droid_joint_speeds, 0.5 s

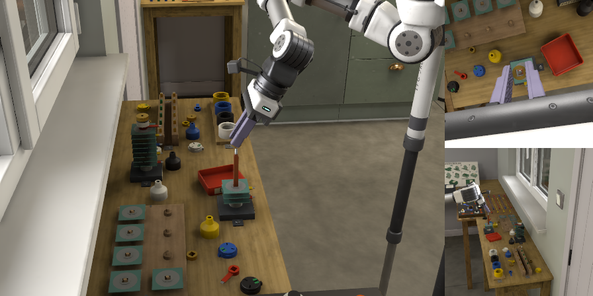R joints 36 108 -92 129 -108 80 97, 678 176 189, 50 -1 -87, -1 -100 0, 20. Torso joints 665. Base. Camera 795 1219 737, -7 -87 -48, -100 8 0

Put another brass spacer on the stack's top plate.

[-0.02, -0.03, -0.06, 0.00, -0.07, -0.02, 0.02, 0.90, 0.000, 0.000, 0.000, 0.000]
